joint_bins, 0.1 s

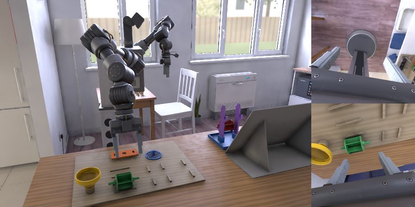R joints 46 131 -94 91 -35 10 -36, 16 -849 976, 6 -35 -93, 99 16 0, 74. L joints 130 7 -94 133 -61 29 -138, 313 46 1088, 0 0 -100, 0 -100 0, 110. Torso joints 719. Base. Camera 28 -1570 1384, 12 95 -30, 99 -13 -2

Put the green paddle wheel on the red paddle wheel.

132 125 121 122 132 129 125 171 128 128 128 128 128 128 128 255 128 128 128 128
